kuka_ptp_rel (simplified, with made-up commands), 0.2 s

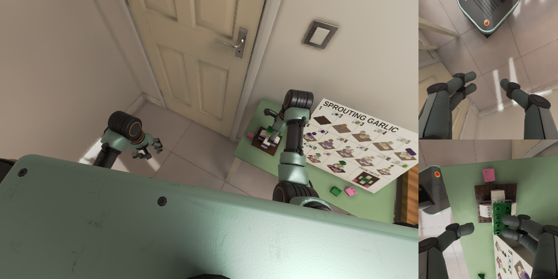R joints 18 -4 87 -4 -105 20, 511 -210 863, 0 0 -100, 94 -35 0, 43, tips 0 -31 129, 12 29 131, -12 29 131. L joints -18 25 125 24 -103 -34, 317 309 867, 0 0 -100, -67 74 0, 42, tips 0 30 146, 12 -29 147, -12 -28 146. Torso joints 791. Base. Camera 113 13 1531, 43 8 -90, 19 -98 0

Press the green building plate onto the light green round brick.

R: PTP_REL {A1 -0.28, A2 0.05, A3 -0.73, A4 0.05, A5 1.03, A6 0.05}
L: PTP_REL {A1 -0.08, A2 0.10, A3 0.06, A4 0.08, A5 0.07, A6 0.07}
